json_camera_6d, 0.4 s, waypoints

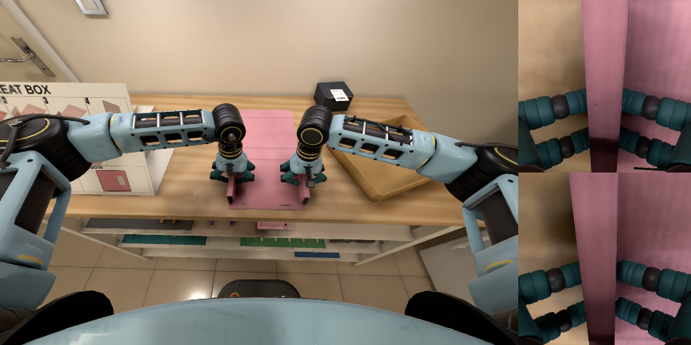R 130 28 570, 4 58 82, -100 0 5, 14, tips 19 -15 107, 19 14 107, -19 15 107, -19 -15 106. L -80 22 573, -6 57 82, 100 5 4, 10, tips 19 13 106, 19 -12 106, -19 -12 106, -19 13 106. Base. Head 0 54. Camera 484, 0 -58 -81
{"right": {"position": [0.130, 0.028, 0.570], "rotation": [-0.029, 0.818, -0.575, -0.999, 0.001, 0.051], "gripper": 0.014, "thumb": [0.019, -0.015, 0.107], "index": [0.019, 0.014, 0.107], "middle": [-0.019, 0.015, 0.107], "ring": [-0.019, -0.015, 0.106]}, "left": {"position": [-0.080, 0.022, 0.573], "rotation": [0.019, -0.818, 0.575, 0.998, 0.049, 0.037], "gripper": 0.010, "thumb": [0.019, 0.013, 0.106], "index": [0.019, -0.012, 0.106], "middle": [-0.019, -0.012, 0.106], "ring": [-0.019, 0.013, 0.106]}, "base": [0.000, 0.000, 0.000], "head": [0.001, 0.950]}

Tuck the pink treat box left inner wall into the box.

{"right": {"position": [0.130, 0.019, 0.559], "rotation": [-0.028, 0.816, -0.577, -1.000, -0.019, 0.022], "gripper": 0.033, "thumb": [0.019, -0.025, 0.109], "index": [0.019, 0.024, 0.109], "middle": [-0.019, 0.025, 0.109], "ring": [-0.019, -0.025, 0.109]}, "left": {"position": [-0.080, 0.023, 0.575], "rotation": [0.021, -0.818, 0.575, 0.998, 0.048, 0.032], "gripper": 0.000, "thumb": [0.019, 0.005, 0.098], "index": [0.019, 0.001, 0.099], "middle": [-0.019, -0.001, 0.099], "ring": [-0.019, -0.001, 0.093]}, "base": [0.000, 0.000, 0.000], "head": [0.002, 0.950]}
